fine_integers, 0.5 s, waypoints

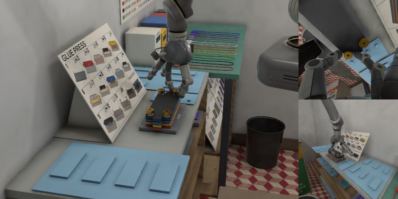R 472 27 77, 0 -1 -100, 90 -44 0, 33, tips 0 -29 176, 30 124 157, 0 27 178, -30 125 157. Base. Camera -162 1225 616, 49 -78 -39, -85 -52 -1
47160,2746,7683,26616,16587,-21,3320,0,-2905,17578,3034,12437,15723,0,2746,17829,-3034,12491,15676,0,0,0

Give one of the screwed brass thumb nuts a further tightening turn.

47205,2582,7776,26750,16357,12,2228,0,-2605,17577,3034,12455,15706,0,2246,17729,-3034,12391,15776,3,0,-2
